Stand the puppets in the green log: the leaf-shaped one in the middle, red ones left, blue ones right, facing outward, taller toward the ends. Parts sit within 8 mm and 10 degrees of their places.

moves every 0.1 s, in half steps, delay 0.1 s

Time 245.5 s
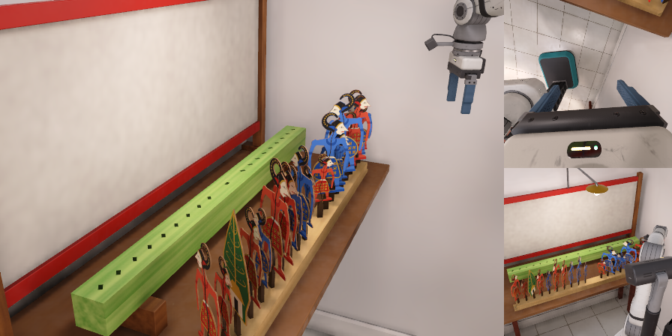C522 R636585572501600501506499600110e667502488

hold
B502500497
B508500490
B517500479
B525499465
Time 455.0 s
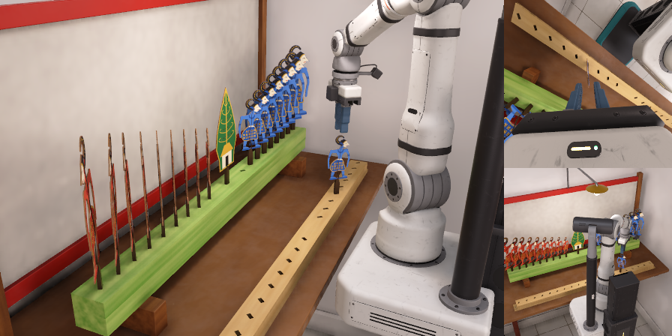C522 R566607590500600500527500404022e593510510

hold
hold
R500526500
R500552500
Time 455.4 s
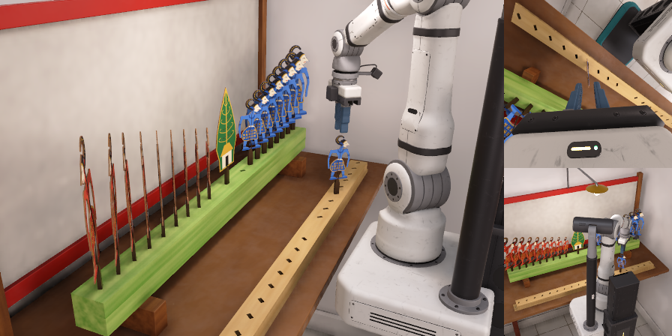C522 R566607591500600500528500404022e593510510

R499564502
R500558500
R500536500
hold
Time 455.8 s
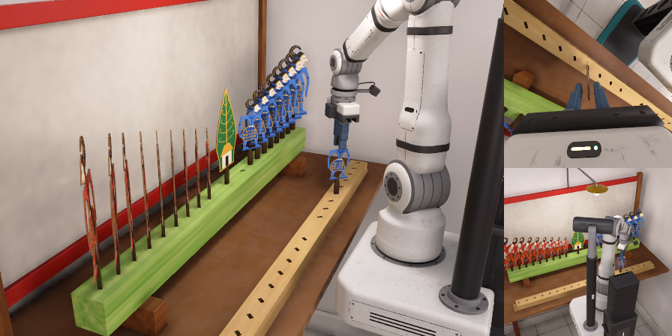C522 R566619591500600500528500404022e591510516

R502500501
hold
hold
hold
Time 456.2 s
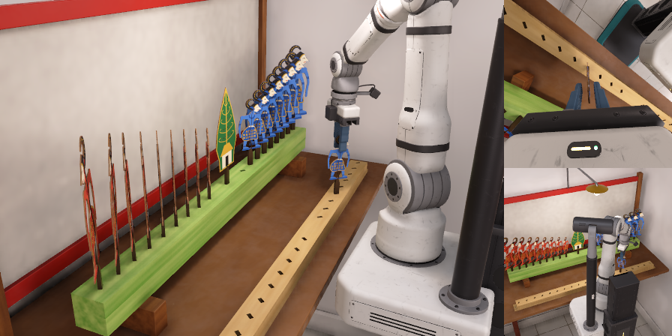C522 R566621591500600500528500404022e590510517

hold
hold
R500500500500502500478
hold
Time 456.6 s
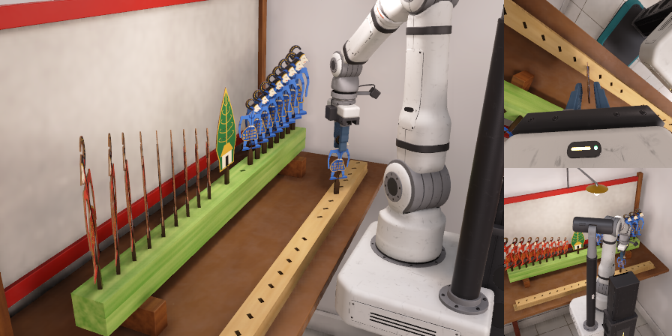C522 R566621591500600500528500404022e590510517

hold
hold
hold
hold
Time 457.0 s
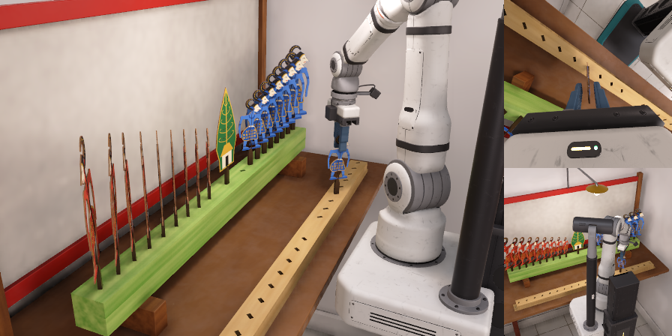C522 R566621591500600500527500404022e590510517

hold
hold
R500498500
R498486499
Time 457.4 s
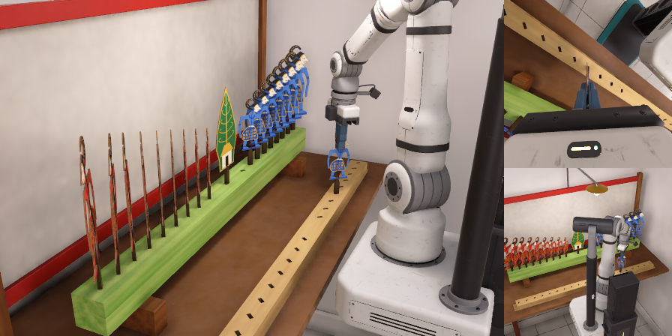C522 R566621591500600500527500404002e590510517

R498470499
R500444500
R499424502
R482416496500496500500
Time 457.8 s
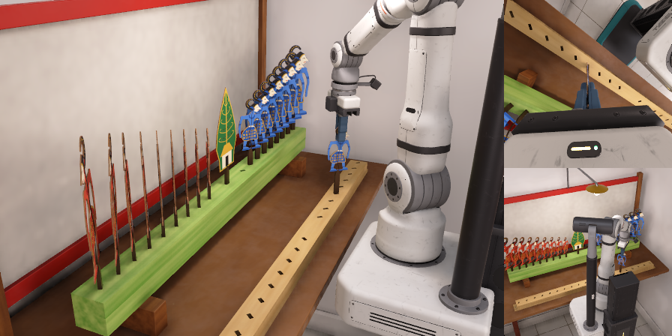C522 R566612591500600500527500404002e592510513

R456422490500494500500
R424434484500492500500
R398444481500490500500
R387452478499488502500
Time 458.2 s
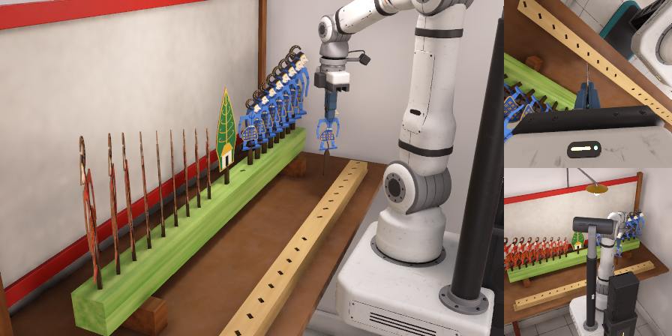C522 R555597589500600501531501405002e593510508

R382458478499486502500
R380464477499486502500
R379470476497486501500
R378480474497488501500
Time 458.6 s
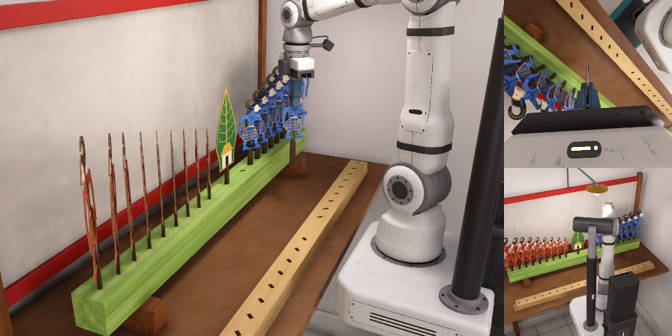C522 R530588584500600501540500408002e590510513

R379490475499488502500
R388502474499488502500
R405514476500490500500
R433516482500492500500
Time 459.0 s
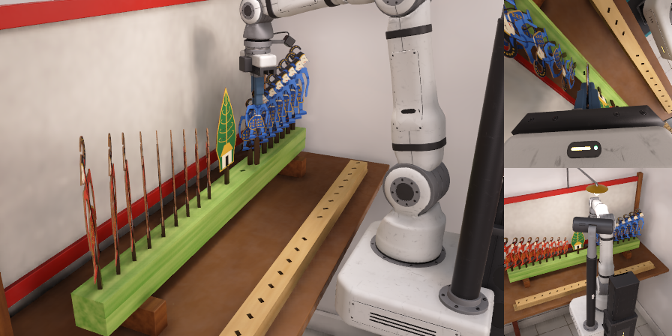C522 R506586579500600500548500412002e579512520

R459512489
R483506494499498502500
hold
R500500500
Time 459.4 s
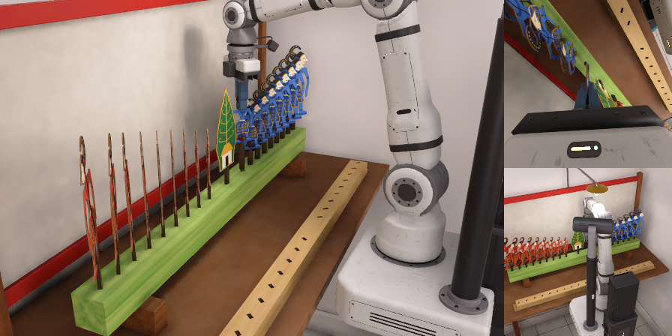C522 R498588576500600500551500414002e573513523

hold
hold
R502500505
R502500510
R501502512
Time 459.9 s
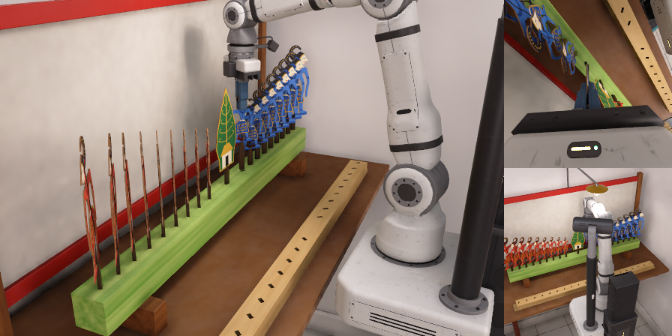C522 R498589577500600500551500414002e572513523

R501502512
R502504510
R501506507
R501508503
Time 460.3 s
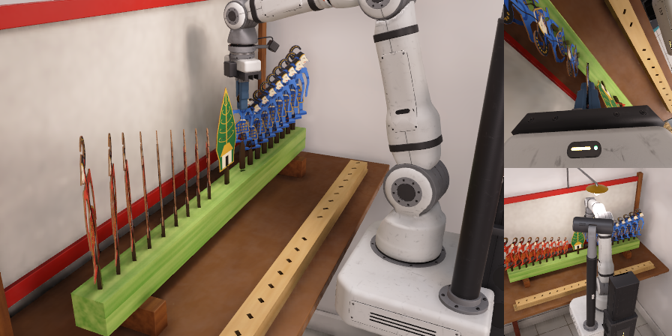C522 R498589579500600500551500414002e572514524

R500510500
R500510500
R500510500
R500512500
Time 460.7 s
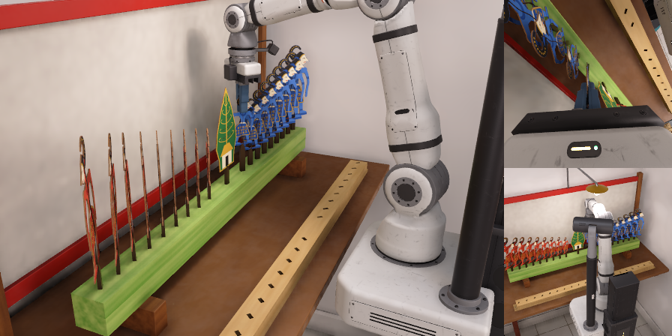C522 R498591580500600500551500414002e571514525

R500512500
R500512500
R500510500
R500510500
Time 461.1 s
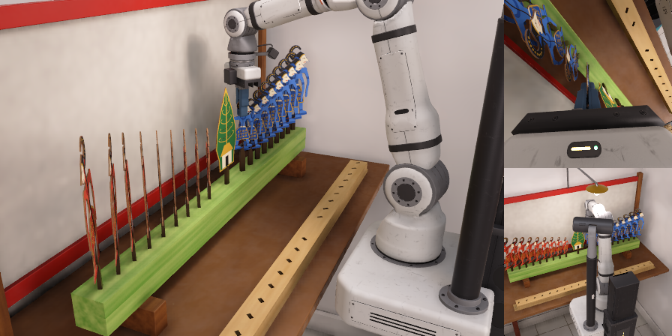C522 R498594580500600500551500414002e571514525

R500510500
R500512500
R500512500
R500512500
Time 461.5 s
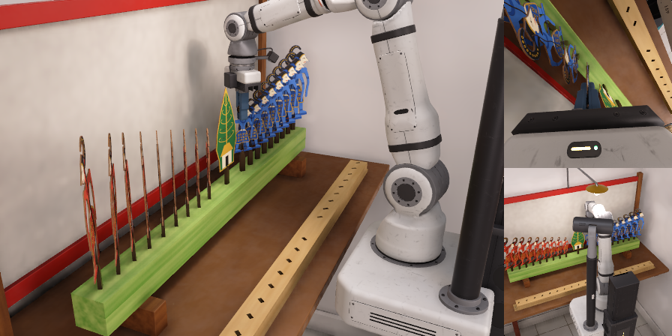C522 R498596580500600500551500414002e570514525

R500512500
R500510500
hold
hold
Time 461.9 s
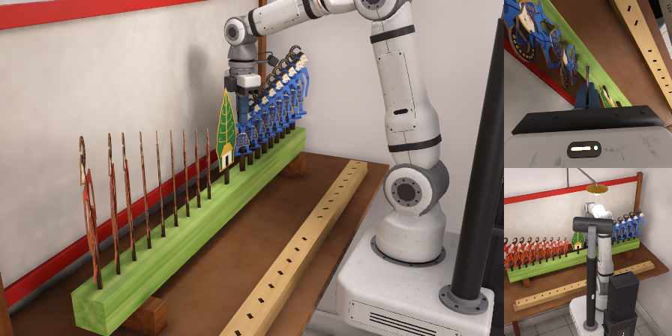C522 R499599580500600500551500414002e570514525

R500502500500500500520
hold
hold
hold
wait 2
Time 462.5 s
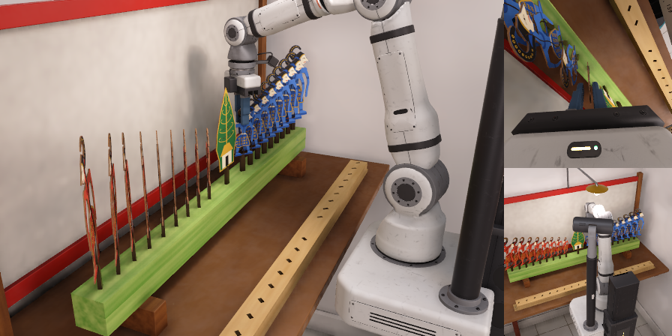C522 R498599580500600500551500414020e570514526

hold
hold
hold
hold
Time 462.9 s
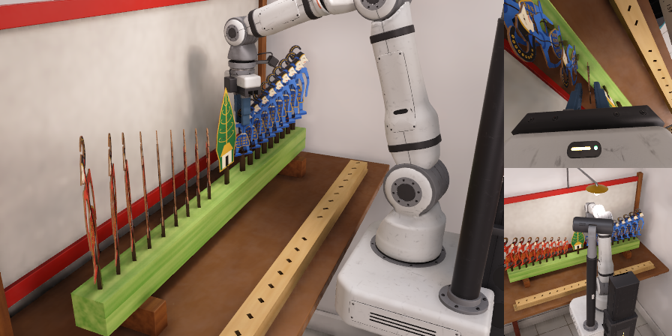C522 R498599580500600500551500414022e570514526

hold
hold
hold
R500486500
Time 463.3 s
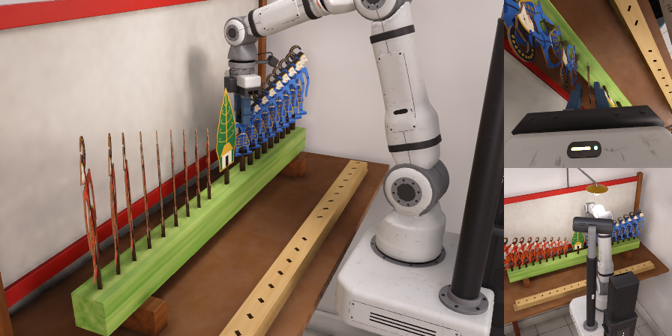C522 R498599580500600500551500414022e570514526

R500468500
R500446500
R503430499
R511426496500498500500
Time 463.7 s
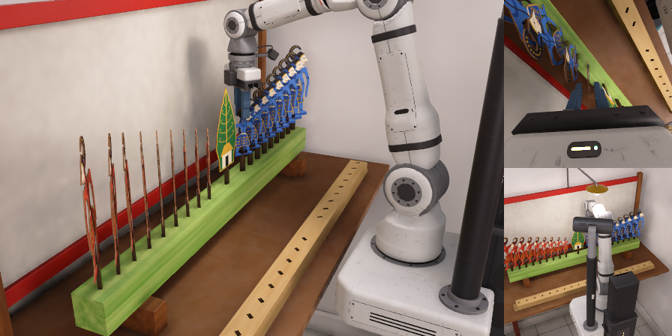C522 R498593580500600500551500414022e571514525

R523432489
R550444477
R576452465
R598464455
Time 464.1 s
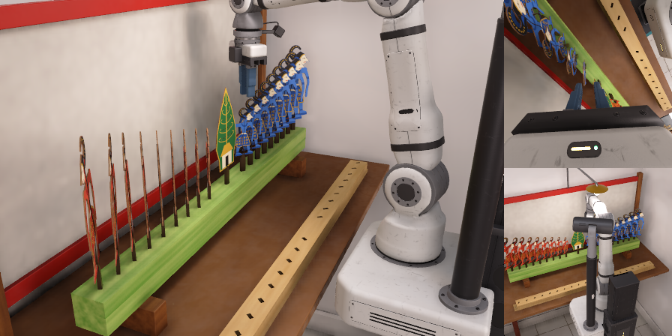C522 R502580578500600500551500414022e577512520

R605474454
R599482458500500500500
R585486465
R560492475
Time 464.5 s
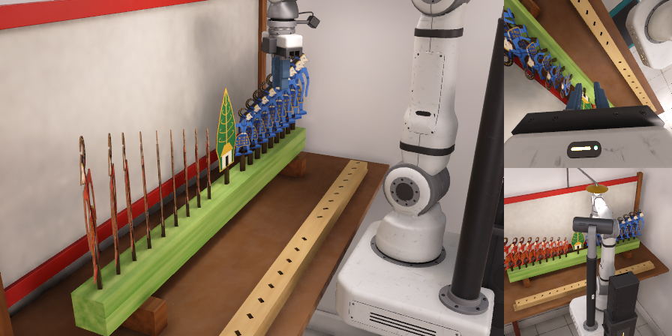C522 R524572568500600500551501414022e595510507

R536496484
R516498494
R505498498
R500500500500502500500
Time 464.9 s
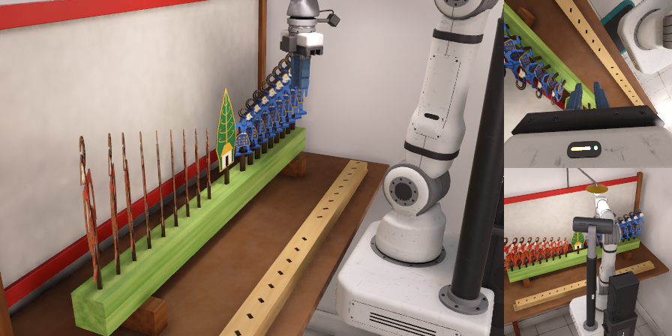C522 R533571564500600500551500414022e602511500

hold
hold
hold
hold
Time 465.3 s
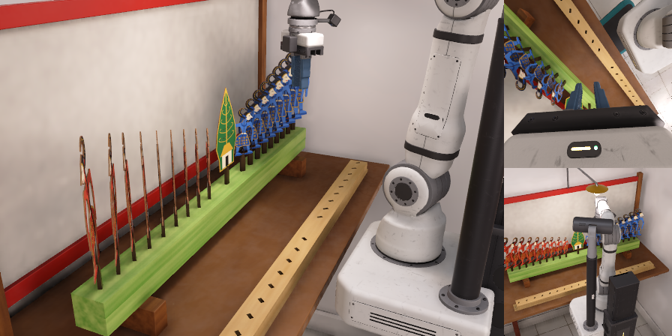C522 R534571564500600500551500414022e602511500

hold
hold
hold
hold
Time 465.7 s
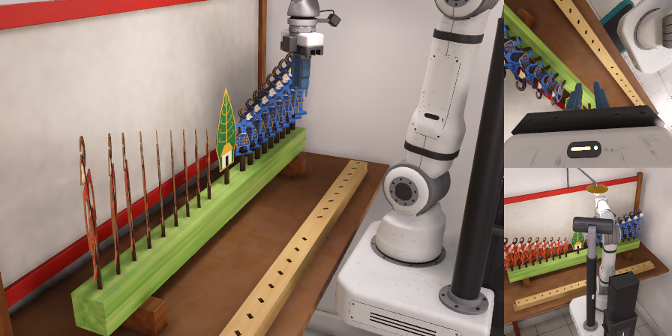C522 R534571564500600500551500414022e602511500

hold
hold
hold
hold
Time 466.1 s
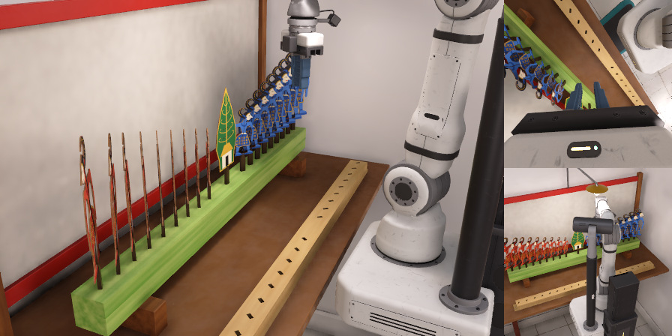C522 R534571564500600500551500414022e602511500

done
